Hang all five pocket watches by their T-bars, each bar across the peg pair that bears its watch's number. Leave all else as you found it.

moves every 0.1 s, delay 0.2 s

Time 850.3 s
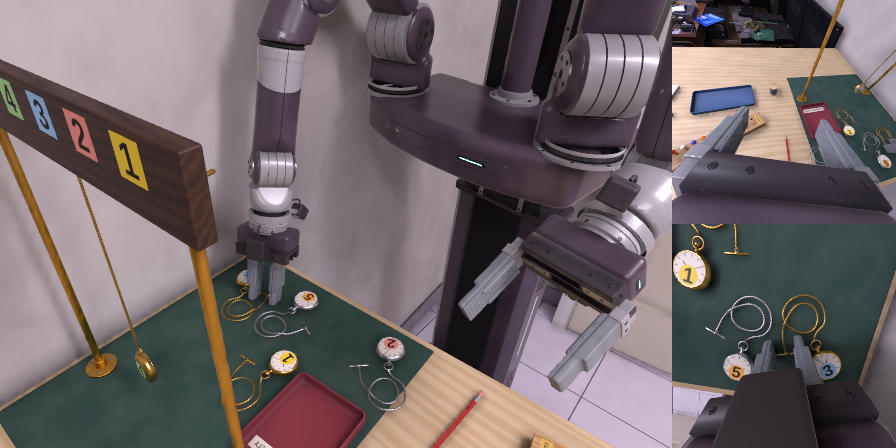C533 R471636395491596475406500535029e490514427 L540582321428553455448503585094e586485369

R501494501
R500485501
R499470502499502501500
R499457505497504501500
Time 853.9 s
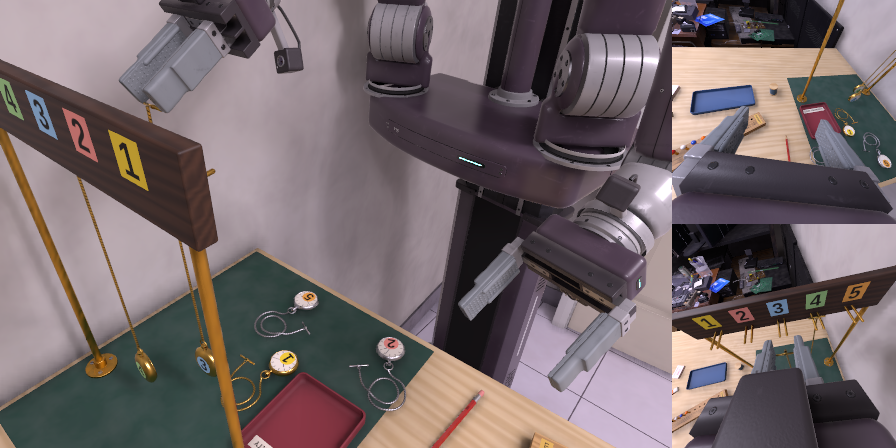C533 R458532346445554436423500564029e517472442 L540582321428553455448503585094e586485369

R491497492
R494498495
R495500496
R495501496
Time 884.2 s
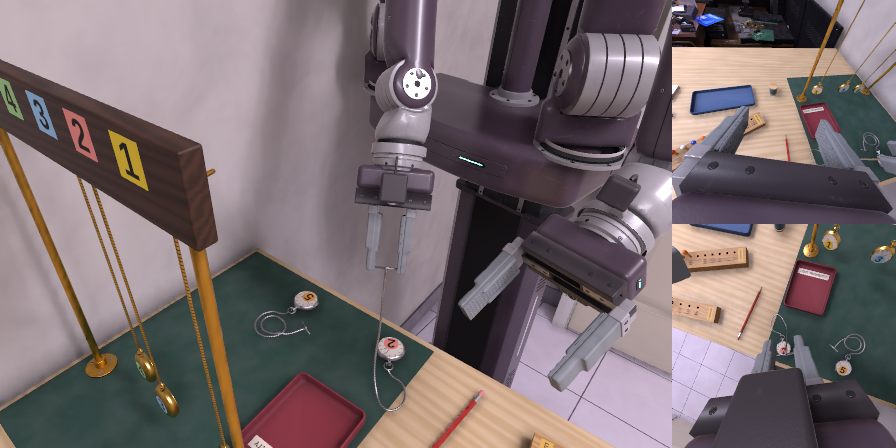C533 R519591364489587451402500521029e527487431 L540581321428553455448503585094e586485369

R509447510492512503500
R505447507492512503500
R502447505492512503500
R500446503492513504500
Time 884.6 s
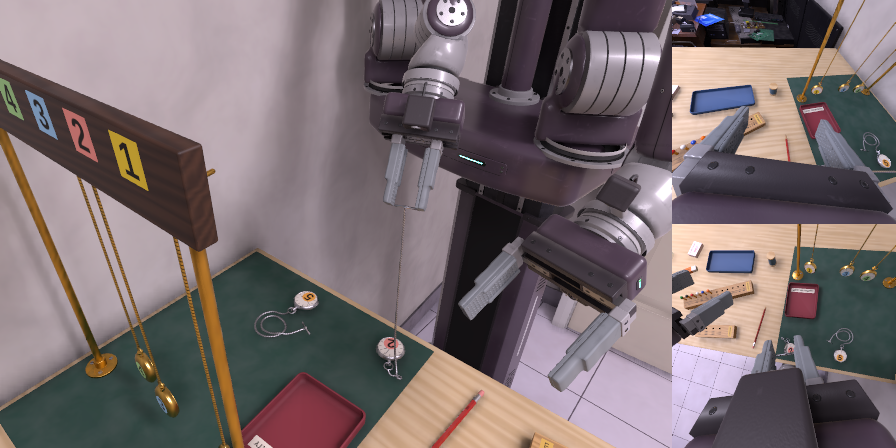C533 R523569368477580444407500537029e533473446 L540582321428553455448503585094e586485369

R500446503492513505500
R499450503492512505500
R497456503492511505500
R494463503493510504500
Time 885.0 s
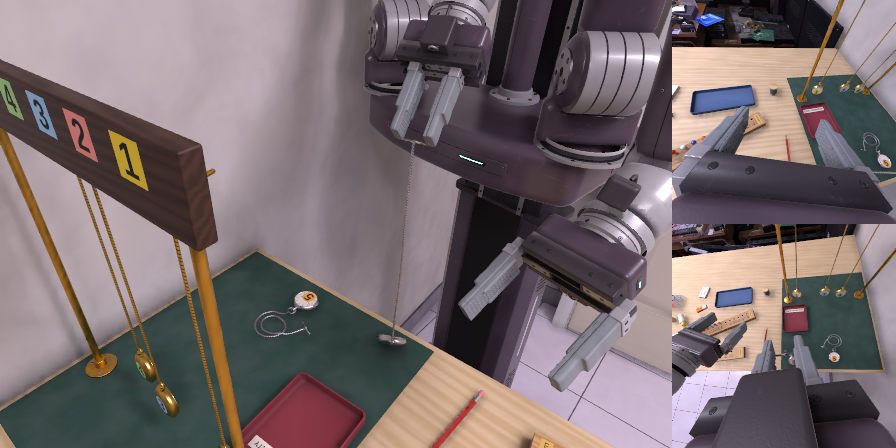C533 R523547369463571440415500553029e535465457 L540582321428553455448503585094e586485370

R490470502495507504500
R484480499496504504500
R478487495496502504500
R470493488495501504500
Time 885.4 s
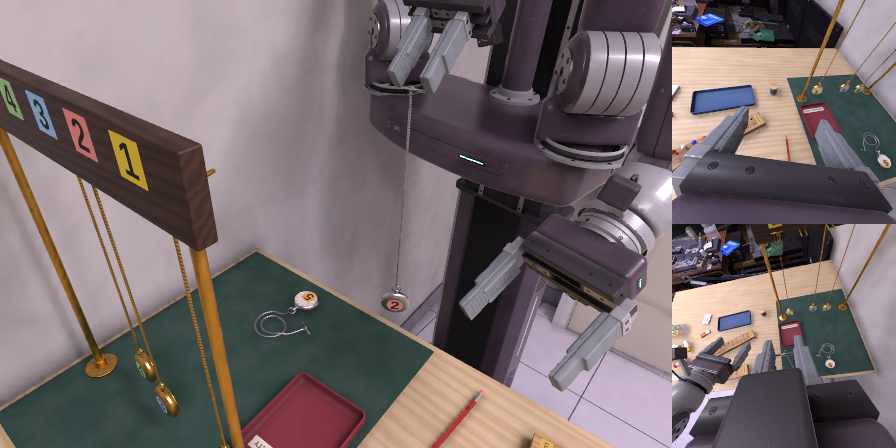C533 R520534370452563439422500562029e534463463 L540581321428553455448503585094e586485370

R463496480495501504500
R458498471495500504500
R455499466495500504500
R453499464
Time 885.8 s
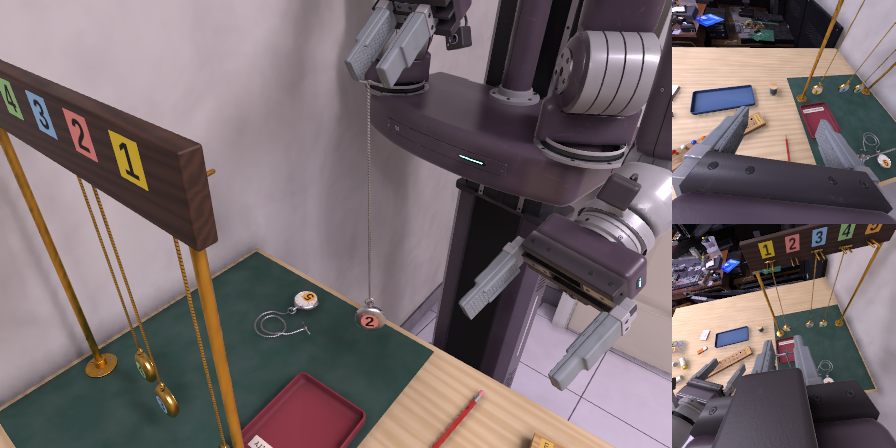C533 R507531363448557437423500564029e533463461 L540581321428553455448503585094e586485370

R454498466
R456498471
R459498475
R462497476
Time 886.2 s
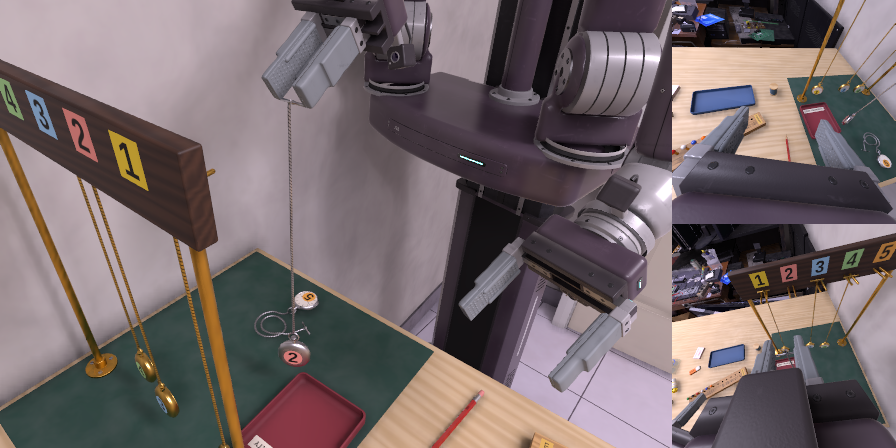C533 R488531348446554435423500564029e528467448 L540582321428553455448503585094e586485370

R466497476
R471498478
R477498480
R483497484
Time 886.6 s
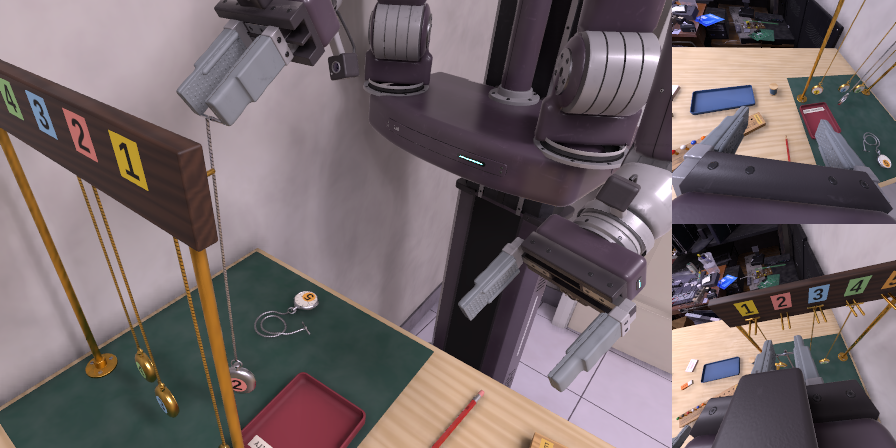C533 R472531338446554435423500564029e521471438 L540582321428553455448503585094e586485370

R489497488
R493498492
R495500494
R495500495
